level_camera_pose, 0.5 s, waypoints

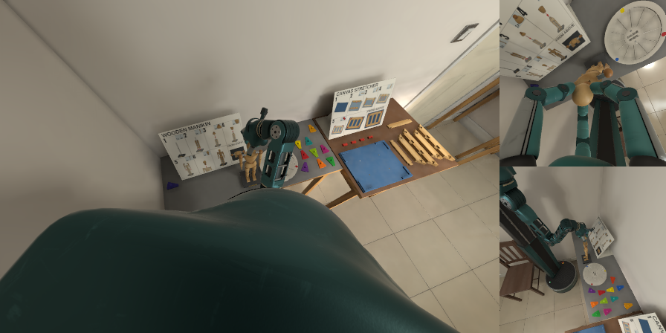R 6 580 386, -19 97 18, 68 26 -68, 28, tips 0 -22 152, 19 11 152, -20 11 152. Base. Head 21 64. Camera 1704, 0 90 45, 100 0 0
R501645346481597518568526432028t500500500i500500500m500500500 B500500500 E500500

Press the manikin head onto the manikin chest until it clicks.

R501646346481597518568526432013t500516493i480489489m520488489
